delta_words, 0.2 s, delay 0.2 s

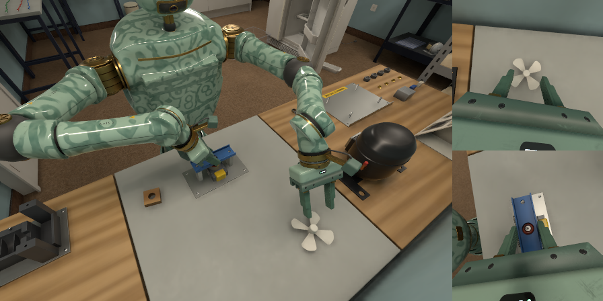R -44 489 391, 45 85 26, 50 0 -86, 41. L 226 473 216, 21 83 -52, -94 1 -35, 55. Base. Camera 577, 0 76 65, 100 0 0

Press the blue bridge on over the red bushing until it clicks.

R down 17 tipaway 0 close 40 L right 0
